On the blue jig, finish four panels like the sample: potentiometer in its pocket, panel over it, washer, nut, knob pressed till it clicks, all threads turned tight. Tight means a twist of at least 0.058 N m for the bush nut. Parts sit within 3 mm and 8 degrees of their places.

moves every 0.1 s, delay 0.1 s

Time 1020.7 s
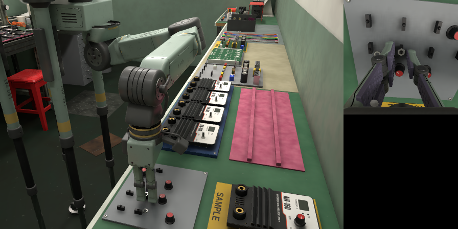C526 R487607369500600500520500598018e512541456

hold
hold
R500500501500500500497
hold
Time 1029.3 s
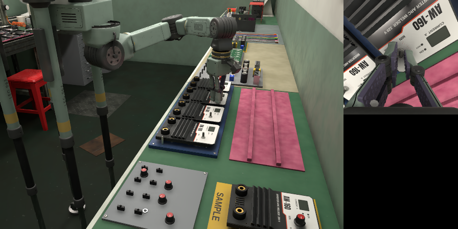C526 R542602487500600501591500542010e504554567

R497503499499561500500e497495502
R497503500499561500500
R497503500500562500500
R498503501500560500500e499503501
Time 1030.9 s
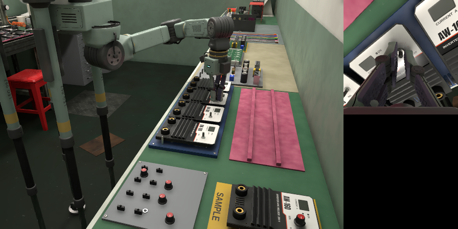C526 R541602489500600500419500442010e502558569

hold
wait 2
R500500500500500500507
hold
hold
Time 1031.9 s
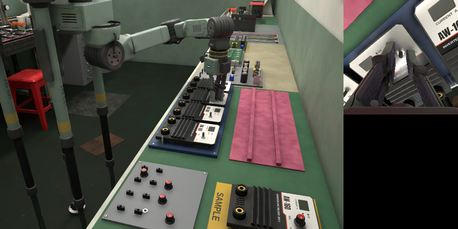C526 R541602489500600500421500439017e502557569

R499500498500443500500
R499500497500441500500
R499500496500439500500
R500500497500440500500
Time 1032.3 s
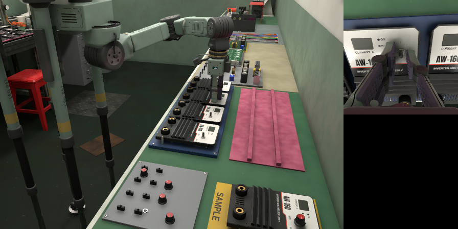C526 R540602488500600500488500401017e501551568

R501500497500439500500
R502500498500439500500
R502500498500439500500
R503500498500440500500
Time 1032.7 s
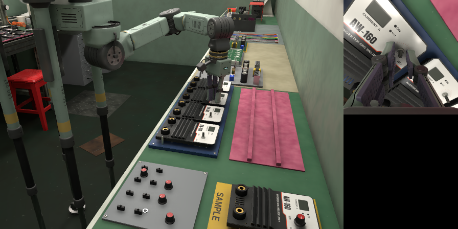C526 R541602487500600501569500427017e501545567

R503500499500439500500
R503500500500439499500
R503500500500440499500
R503500501499439500500e498494499
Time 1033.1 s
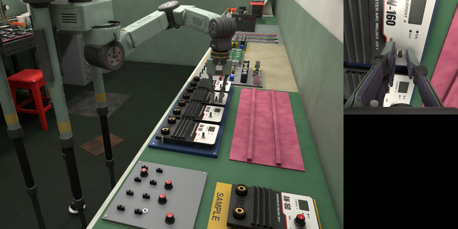C526 R542602486500600501600500506017e499537566

R503500501499440500500e499500501
R503500502500440500500e498496500
R502500503500439500500e500501500
R501500503500439500500
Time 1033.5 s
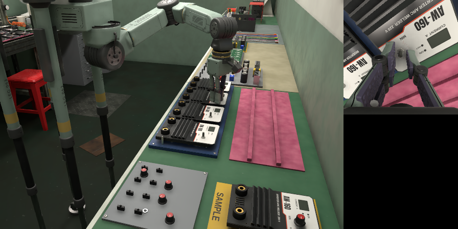C526 R543601487500600500560500580017e499537566

R500501503500439500500e498500502
R500502503500440500500e499503502
R499502503500441500500
R498502503500439500500e498502503
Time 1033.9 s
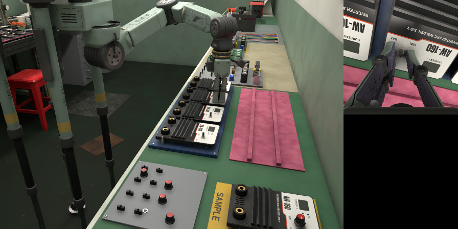C526 R543602488500600500477500597017e498536566

R497502502500439500500e498502503
R498502502500441500500e499506504
R498502501500460500500e501508503
R499502500500482500493
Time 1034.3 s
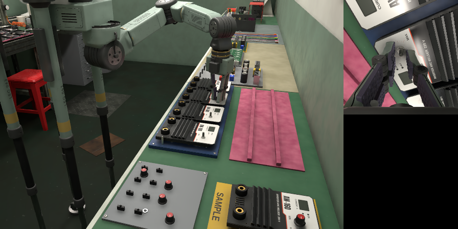C526 R542602489500600500412500548017e497538568

hold
hold
R500502499500500500497
hold
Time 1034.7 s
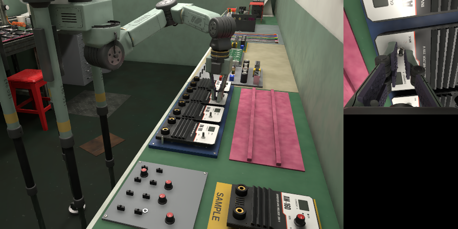C526 R542602489500600500409500541010e497538568

R500502499500501500500
R500502500500503500500
R501501499500520500500
R502501498500543500500
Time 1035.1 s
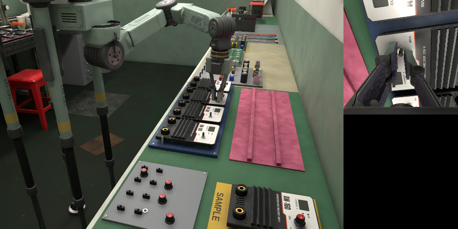C526 R542602489500600500410500544010e498539568

R502501497500558500500
R502501497500561501500e508521500
R501501497500562501500
R501501497500561500500
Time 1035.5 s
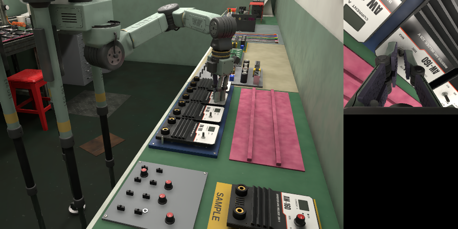C526 R543602488500600500468500595010e501546568

R500501497500561500500
R499501497500562500500
R499501497500561500500
R498501498500561500500
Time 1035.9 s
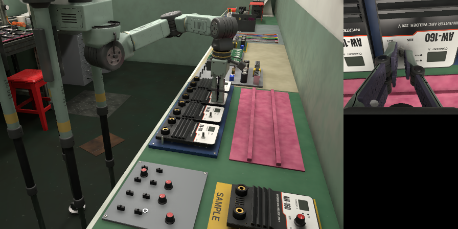C526 R543602487500600500552500585010e503551567

R498502499500561500500
R498502499500560500500e500503501
R498501500500561500500e499499501
R498501501500560500500
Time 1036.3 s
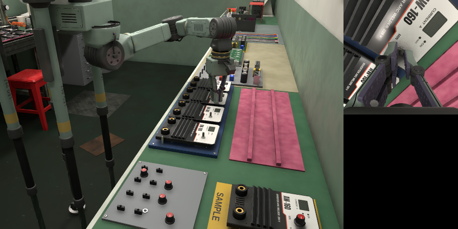C526 R542602486500600500599500514010e503553567

R498501502500560500500
R498502502500562500500e497495502
R498502503500562499500
R499501503500561499500
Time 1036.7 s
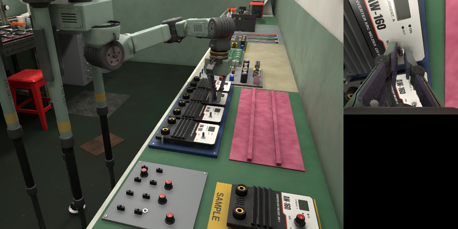C526 R540602486500600500574500433010e502554568

R500501503500560500500e498500502
R501501503501561500500e497492502
R501501503500560499500
R502501503500561500500
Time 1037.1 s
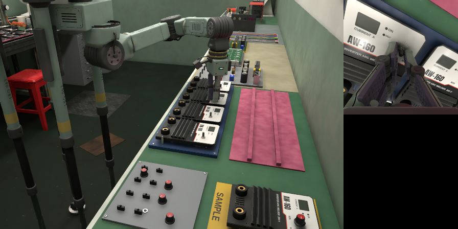C526 R540602488500600500497500400010e502554569

R503501503500561500500
R503501502500559500500
R502501501500540500500
R502502500500518500500
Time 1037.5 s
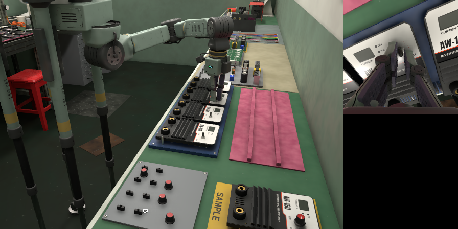C526 R540602489500600500423500436010e502558569

hold
hold
R500500500500500500500
hold
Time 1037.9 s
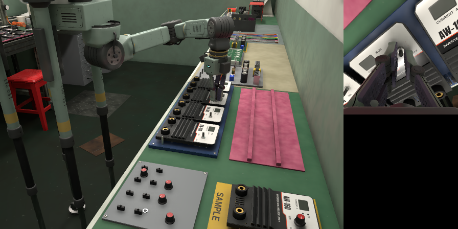C526 R540602489500600501419500442010e502559569

hold
hold
hold
hold
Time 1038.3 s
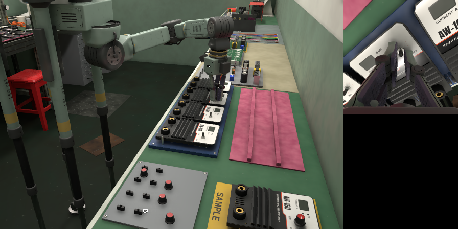C526 R540601489500600500419500442010e502558569

hold
hold
hold
R500500500
R500500500500500500507
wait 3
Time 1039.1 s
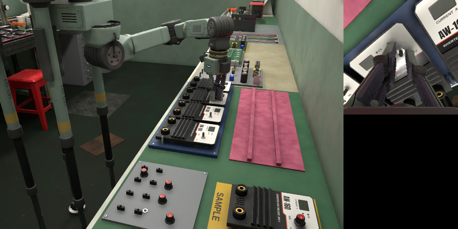C526 R540601489500600500419500442017e502558569

R500500499500493500500
R500500498500471499500
R499500497500451499500
R499500497500441500500
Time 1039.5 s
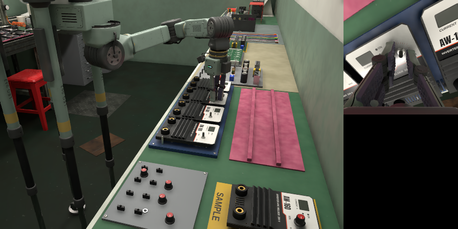C526 R540601489500600501446501416017e502556569

R500500496499440500500
R500500496499439500500
R500500497500440500500
R501500498500439500500
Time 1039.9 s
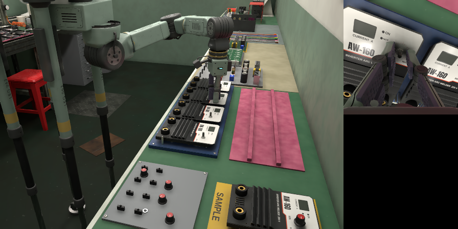C526 R540602487500600500530500405017e501550568

R502499497500440500500
R503500498500440500500
R503500499500439500500
R503500499500439499500
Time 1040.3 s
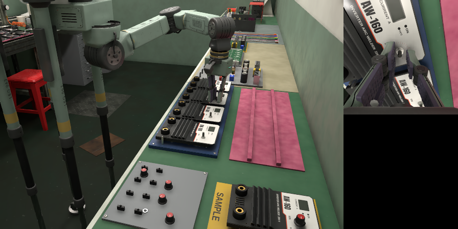C526 R541601486500600500592500461017e501544567

R503500500500440500500
R503500500499440500500
R503500501499439500500
R503499502500439499500e498496500
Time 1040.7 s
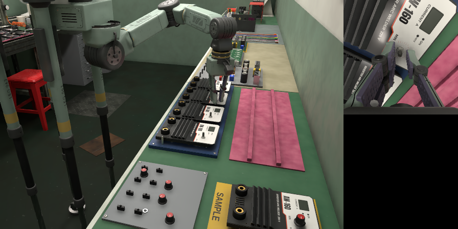C526 R542601486500600500589500546017e499536565

R502500503500440500500
R502501503500439500500e499499501
R501500503500439500500e499502502
R500501502500441500500
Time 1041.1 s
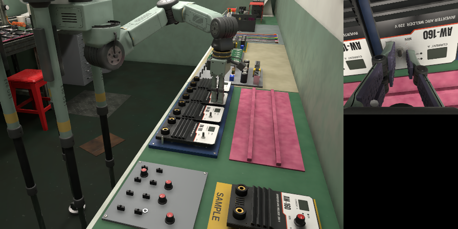C526 R543601487500600500522500598017e499536566

R499502503500440500500e499503502
R498502503500439500500e498502503
R499502503500440500500e497498502
R498502503500440500500e498501502
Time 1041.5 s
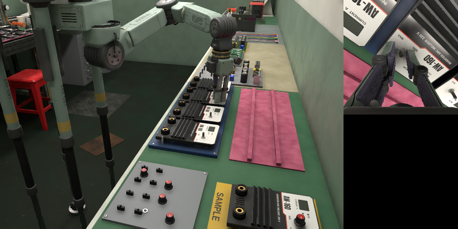C526 R543602489500600500440500580017e498536567

R497502501500446500500
R499502501500469500500
R499502500500490500492
hold
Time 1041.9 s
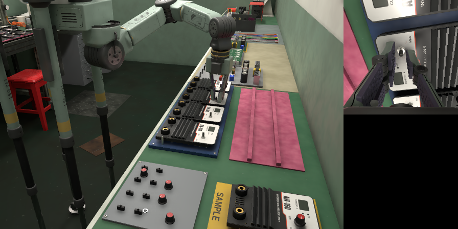C526 R542602489500600500409500541016e497535567

hold
hold
R501501499500507500500e503506500
R502501499500529500500
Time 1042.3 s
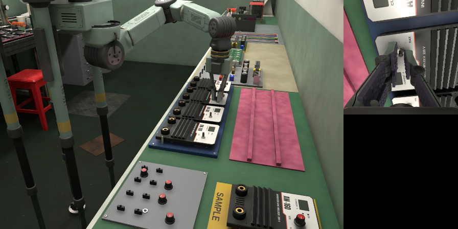C526 R542602489500600500410500544010e497535567

R502501498500550500500
R502501497500561500500
R502501497500561500500
R501501497500561500500
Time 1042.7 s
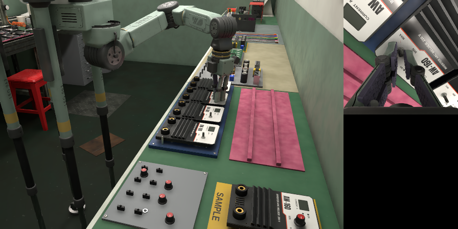C526 R543602488500600500466500594010e500542567

R501501497500562500500
R500501497500561500500e507519499
R499501497500562500500
R498501497500561500500
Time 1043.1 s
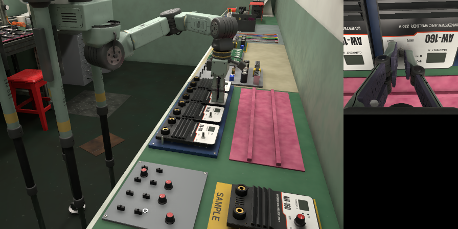C526 R543602487500600500551500586010e502549567

R498501498500561500500
R498501499500562500500
R498501499500561500500
R497501500500561500500e500503500
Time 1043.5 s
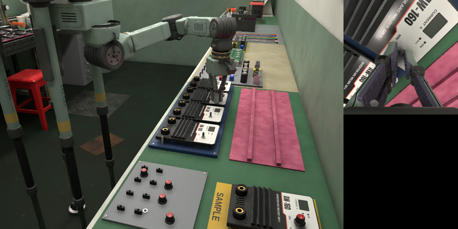C526 R542602486500600500599500516010e504554567

R497501500500560500500e498496501
R498501501500561500500
R498501502500560500500
R499501502500560500500e497497503
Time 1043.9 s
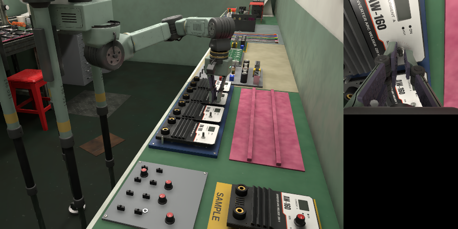C526 R540602486500600500576500435010e503555567

R499501502500560500500
R500501503500560500500
R500501503500560500500e497500503
R501501503500561500500e495492504
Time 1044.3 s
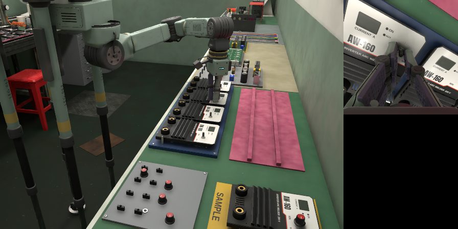C526 R540602488500600500500500400010e502555568

R502501502500561500500
R502501502500561500500
R502501502499553500500
R502501501500531500500
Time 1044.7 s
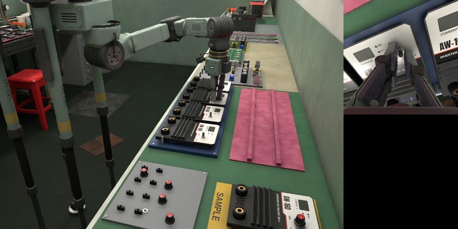C526 R540602489500600500425500434010e502556569

R501501500500511500500
hold
hold
R501501499500499499507
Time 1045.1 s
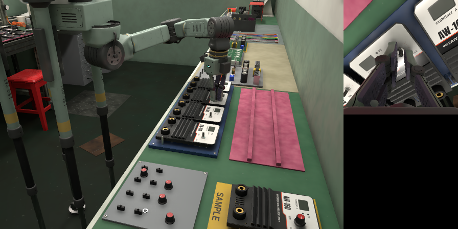C526 R541602489500600500418500442010e502557569

hold
hold
hold
R499501500500493500500
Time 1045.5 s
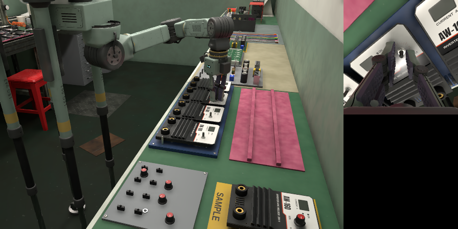C526 R541602489501600500419501442017e502557569

R499500499500473500500
R498499497500453500500
R499499497500443500500
R499500497499443500500
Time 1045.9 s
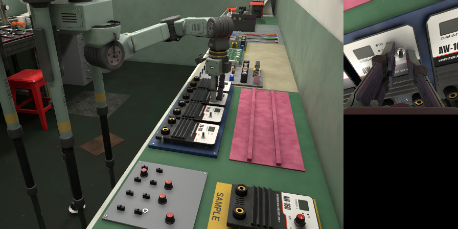C526 R540601488500600501472501404017e502553568

R500500497499442500500
R500500497500442500500
R501499497500442500500
R502500497500442500500
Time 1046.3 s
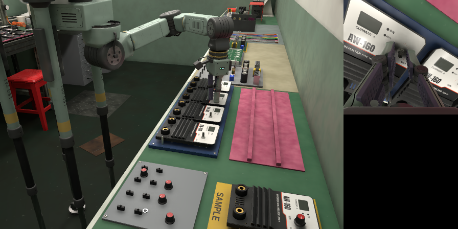C526 R540601487500600500544500410017e501547568

R503500498500442500500
R503500499500442500500
R502500499499442500500
R503500500500443499500
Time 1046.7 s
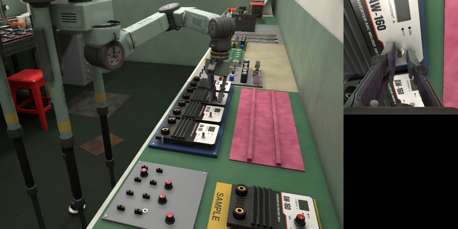C526 R541601486500600500596500472017e500541566

R503500500500442500500
R503500501500442500500e499495499
R503501502500441500500
R502503502500442500500e498495500
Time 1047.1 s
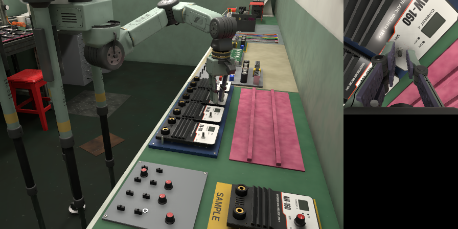C526 R543602486500600500585500553017e499536565

R502502502500442499500e499502502
R502502503500442499500
R502502503500441500500e500506503
R501502502500450500500e501507502
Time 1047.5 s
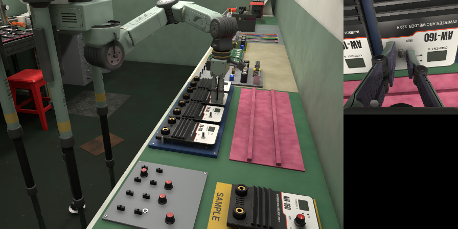C526 R543602488500600500518500598017e498536566

R501502501500470500500
R499502501500490500490
R499502500
hold
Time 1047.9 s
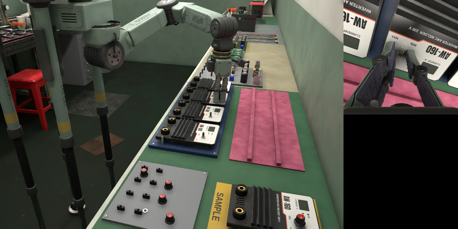C526 R543602488500600500490500600010e498537566

hold
hold
hold
R500502500500507500500
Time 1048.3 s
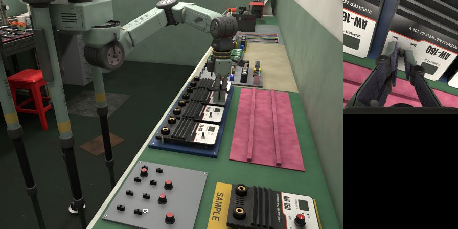C526 R543602488500600500490500600010e498537566

R500502499500529500500
R500502497500549500500
R499502497501559500500
R498502497500558500500
